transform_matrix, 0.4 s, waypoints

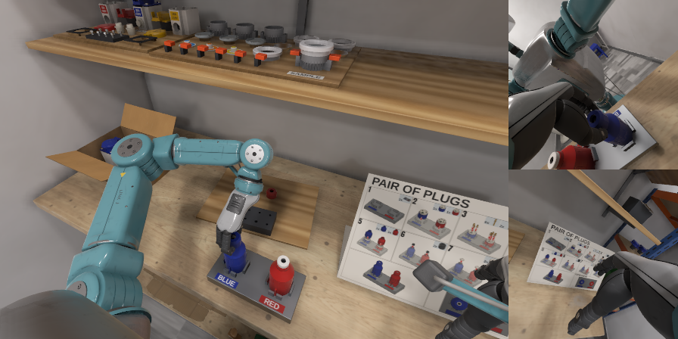R 491 -75 342, 9 11 -99, 99 6 10, 96, tips 15 -12 123, 21 106 124, 4 106 125. L 349 290 149, 0 0 -100, 86 51 0, 33, tips 15 -21 125, 21 -70 126, 4 -69 125. Base. Camera 202 -31 668, 42 64 -65, 84 -55 0
right matrix: -0.072 0.993 0.089 0.491 0.992 0.061 0.114 -0.075 0.108 0.097 -0.989 0.342; gripper: 0.096; thumb: 0.015 -0.012 0.123; index: 0.021 0.106 0.124; middle: 0.004 0.106 0.125
left matrix: -0.506 0.863 0.002 0.349 0.863 0.506 -0.004 0.290 -0.004 -0.001 -1.000 0.149; gripper: 0.033; thumb: 0.015 -0.021 0.125; index: 0.021 -0.070 0.126; middle: 0.004 -0.069 0.125
base: 0.000 0.000 0.000

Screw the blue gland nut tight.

right matrix: -0.073 0.993 0.096 0.491 0.991 0.061 0.118 -0.075 0.112 0.104 -0.988 0.342
left matrix: 0.060 0.998 0.006 0.349 0.998 -0.060 -0.003 0.290 -0.002 0.006 -1.000 0.149; gripper: 0.036; thumb: 0.015 -0.020 0.124; index: 0.021 -0.072 0.126; middle: 0.004 -0.071 0.125
